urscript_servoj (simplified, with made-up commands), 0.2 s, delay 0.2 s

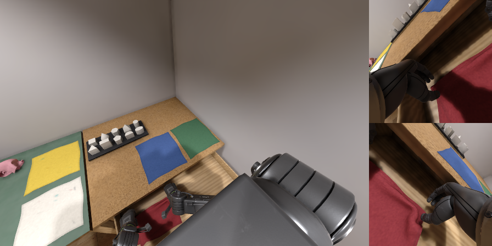R joints -8 21 -50 95 -27 -54 66, 322 -77 706, -1 0 -100, 100 1 -1, 30, tips 13 18 105, 18 61 106, 3 61 105, -11 61 102, -23 62 92. L joints -20 14 -29 97 -25 -43 46, 322 122 705, 0 0 -100, -100 0 0, 29, tips 12 -18 105, 17 -60 105, 3 -60 106, -10 -60 102, -23 -62 91. Torso joints 825. Base. Camera 118 -44 1496, 58 -38 -72, -55 -84 0
right: servoj([-0.1320, 0.3619, -0.8718, 1.6539, -0.4731, -0.9398, 1.1508])
right: rq_move(161)
right: set_thumb([0.013, 0.018, 0.105])
right: set_index([0.018, 0.061, 0.106])
right: set_middle([0.003, 0.061, 0.105])
right: set_ring([-0.011, 0.061, 0.102])
right: set_little([-0.023, 0.062, 0.092])
left: servoj([-0.3477, 0.2515, -0.5032, 1.6994, -0.4361, -0.7589, 0.8095])
left: rq_move(163)
left: set_thumb([0.012, -0.018, 0.105])
left: set_index([0.017, -0.060, 0.105])
left: set_middle([0.003, -0.060, 0.106])
left: set_ring([-0.010, -0.060, 0.102])
left: set_little([-0.023, -0.062, 0.091])
set_torso([0.825])
set_base([0.000, 0.000, 0.0000])

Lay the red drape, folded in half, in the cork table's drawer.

right: servoj([-0.2020, 0.4327, -0.8787, 1.9127, -0.4869, -1.0894, 1.1135])
right: rq_move(159)
right: set_thumb([0.013, 0.018, 0.104])
right: set_index([0.017, 0.061, 0.106])
right: set_ring([-0.010, 0.060, 0.102])
left: servoj([-0.4462, 0.3114, -0.5165, 1.9592, -0.4437, -0.8938, 0.7920])
left: rq_move(162)
left: set_thumb([0.013, -0.018, 0.104])
left: set_index([0.018, -0.061, 0.105])
left: set_middle([0.003, -0.061, 0.105])
left: set_ring([-0.010, -0.061, 0.102])
set_base([0.000, 0.000, -0.0001])
